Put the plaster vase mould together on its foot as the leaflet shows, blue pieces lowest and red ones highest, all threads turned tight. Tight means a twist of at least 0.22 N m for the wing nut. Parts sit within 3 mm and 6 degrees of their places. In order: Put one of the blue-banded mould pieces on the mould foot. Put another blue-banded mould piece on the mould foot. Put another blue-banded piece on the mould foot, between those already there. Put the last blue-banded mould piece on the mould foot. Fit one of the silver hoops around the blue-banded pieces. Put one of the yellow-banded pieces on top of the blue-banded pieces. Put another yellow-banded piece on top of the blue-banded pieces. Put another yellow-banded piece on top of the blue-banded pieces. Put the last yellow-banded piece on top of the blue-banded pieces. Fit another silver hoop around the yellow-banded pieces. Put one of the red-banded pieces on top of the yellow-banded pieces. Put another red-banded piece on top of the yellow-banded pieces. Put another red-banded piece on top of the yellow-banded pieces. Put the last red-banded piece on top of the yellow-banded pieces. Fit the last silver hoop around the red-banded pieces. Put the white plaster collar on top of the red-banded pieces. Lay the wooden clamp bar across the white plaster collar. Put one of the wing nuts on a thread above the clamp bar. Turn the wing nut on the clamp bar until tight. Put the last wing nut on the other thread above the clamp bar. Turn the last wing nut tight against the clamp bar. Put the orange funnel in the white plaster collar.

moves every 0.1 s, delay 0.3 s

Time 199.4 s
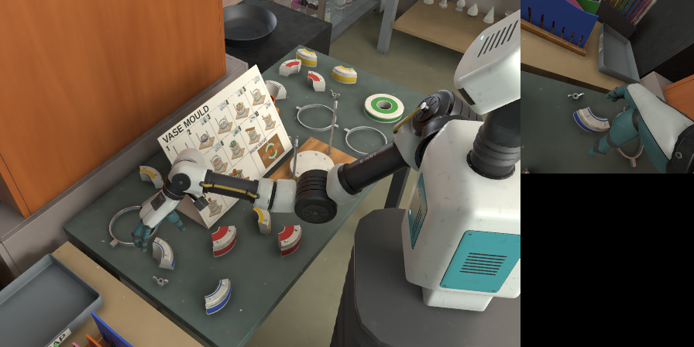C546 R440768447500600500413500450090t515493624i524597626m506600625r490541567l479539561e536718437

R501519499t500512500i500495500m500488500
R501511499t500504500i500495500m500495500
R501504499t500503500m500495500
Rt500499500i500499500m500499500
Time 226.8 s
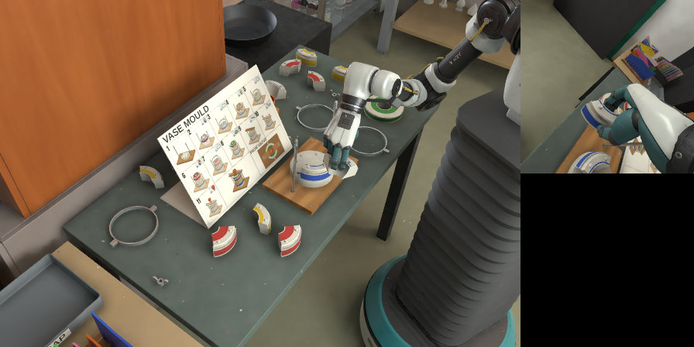C546 R558740491495600497460495409028t515526624i524568625m506569625r490543556l478541551e625731557

B485475515
B487477514
B488479513
B489481512
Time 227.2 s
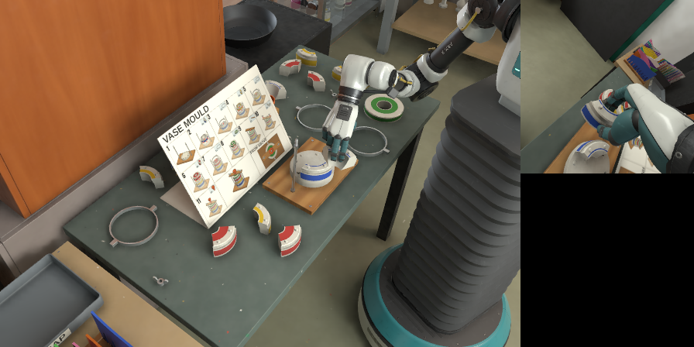C546 R558740499495600497464495407028t515526624i524568625m506569625r490543556l478541551e622731567

B489483510
B491485509
B492487508
B494489507
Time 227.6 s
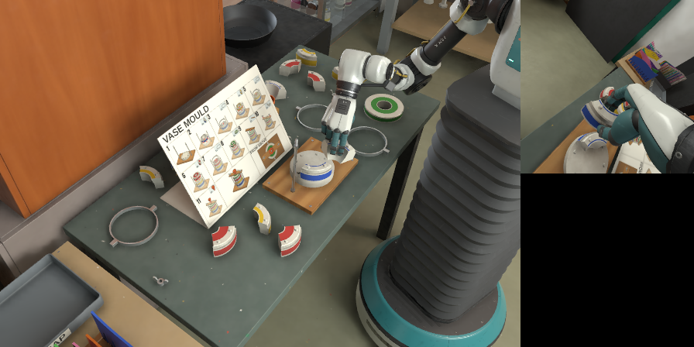C546 R558741505495600496468495406028t515526624i524568625m506569625r490543556l478541551e619731575

B495491505
B496493504
B497496503
B498498502
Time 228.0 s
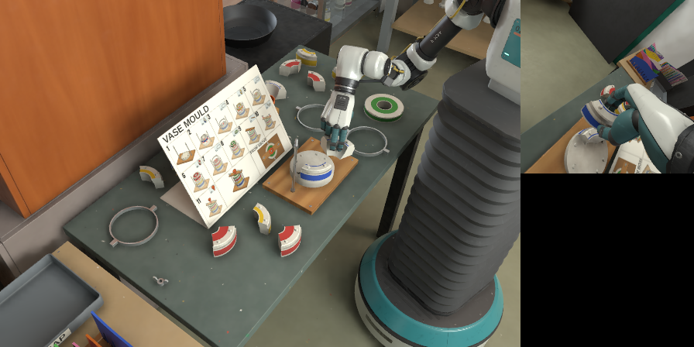C546 R558740508495600496470495405028t515526624i524568625m506569625r490543556l478541551e618731579

hold
hold
hold
hold
